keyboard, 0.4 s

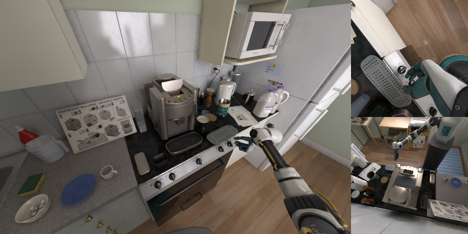R 399 604 526, -60 43 68, 41 89 -20, 18, tips 15 30 124, 24 63 126, 7 63 125, -10 40 66, -22 39 60. Base. Camera 1576, -1 60 80, 100 1 0

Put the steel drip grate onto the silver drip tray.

> a7 f8 w2 k4 e10 j6
